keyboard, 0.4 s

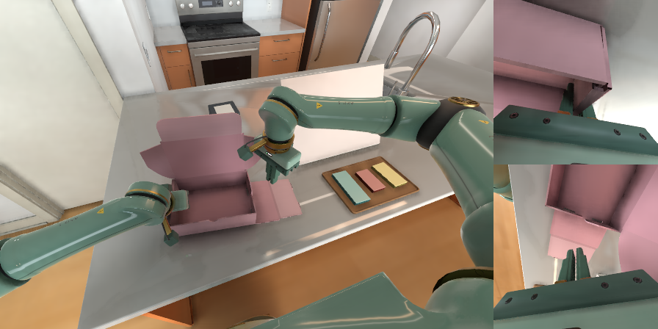R 70 408 332, 0 100 0, -66 0 75, 5. L -213 490 304, -10 83 54, -98 0 -18, 9. Base. Camera 521, 0 73 68, 100 0 0

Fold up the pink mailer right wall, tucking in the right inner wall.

R> d48 f17 w18 q30 x5 L> x3
